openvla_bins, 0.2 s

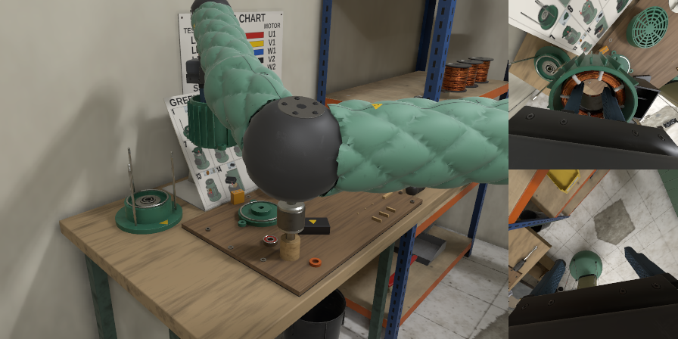R 899 -339 1266, 0 93 38, 96 -11 27, 110. L -86 -121 930, 1 93 38, 96 9 -25, 34. Base. Camera 1296, 0 -93 -38

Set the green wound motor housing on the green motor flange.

128 128 128 128 128 128 255 91 125 125 127 154 139 139 128 128 128
